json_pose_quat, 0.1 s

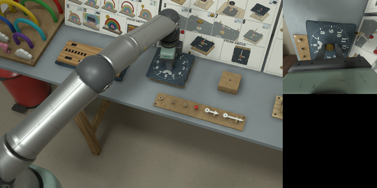R 668 -273 71, 0 0 -100, 98 17 0, 31. Camera -97 -570 1150, 47 27 -84, 37 -93 -9
{"arm": {"position": [0.668, -0.273, 0.071], "rotation": [0.000, 0.643, 0.766, 0.000], "gripper": 0.031}}

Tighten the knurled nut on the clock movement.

{"arm": {"rotation": [0.000, 0.450, 0.893, 0.000]}}
